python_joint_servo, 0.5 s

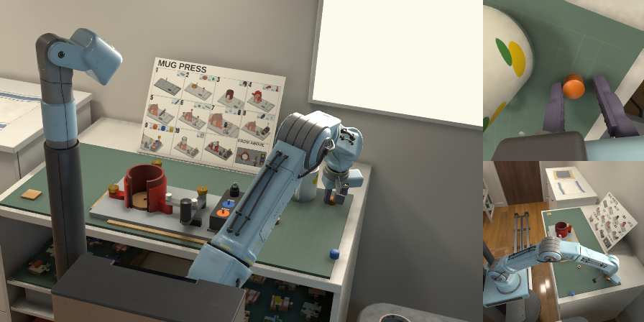R joints 23 47 11 73 -15 60 -62, 692 -161 886, 19 11 -98, 49 -87 0, 33. Torso joints 442. Base. Camera -818 -286 1762, 86 22 -46, 27 -96 5
arm.servo_j([0.396, 0.829, 0.185, 1.274, -0.256, 1.049, -1.082])
arm.gripper.move(0.033)
torso.move(0.442)
base.move(0.000, 0.000, 0.000)

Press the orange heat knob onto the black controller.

arm.servo_j([0.396, 0.829, 0.185, 1.272, -0.257, 1.049, -1.082])
arm.gripper.move(0.000)
